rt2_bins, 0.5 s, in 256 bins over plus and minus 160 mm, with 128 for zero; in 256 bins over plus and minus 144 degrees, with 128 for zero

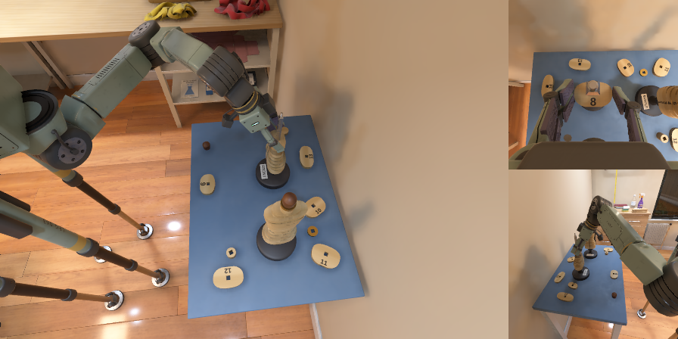R 725 -223 990, 48 -22 -85, -41 -91 0, 65. Base. Camera 465 -552 1518, 26 44 -86, 87 -49 1

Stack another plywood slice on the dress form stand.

0 128 128 111 128 128 128 130 128 128 128
